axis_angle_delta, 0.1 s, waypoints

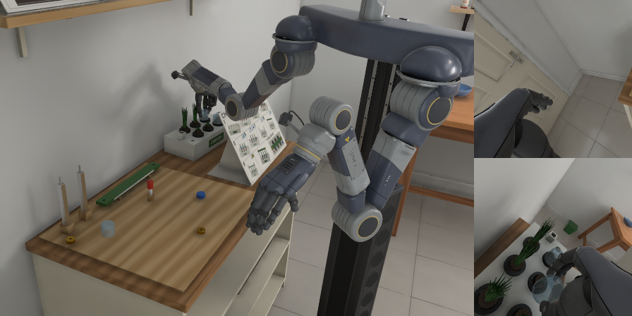R 18 -787 167, 0 0 -100, -89 -46 -1, 35, tips 14 21 125, 24 72 125, 7 72 125, -10 42 58, -21 42 52. L 428 145 325, 0 0 -100, -100 0 0, 96, tips 15 12 123, 21 -106 124, 4 -106 125, -13 -107 122, -28 -104 102. Base. Camera 959 704 835, -54 -71 -45, -81 58 5

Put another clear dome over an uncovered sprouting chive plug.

right position: -1.8 -1.3 -0.7; rotation: -0.20 0.02 -0.98 2.1; gripper: 2.2; thumb: 0.0 0.8 -0.1; index: -0.1 -0.3 0.0; middle: 0.0 -0.4 -0.1; ring: 0.0 -0.1 0.1; little: 0.1 -0.1 0.0
left position: 0.0 0.0 0.0
base: 0.0 0.0 0.0
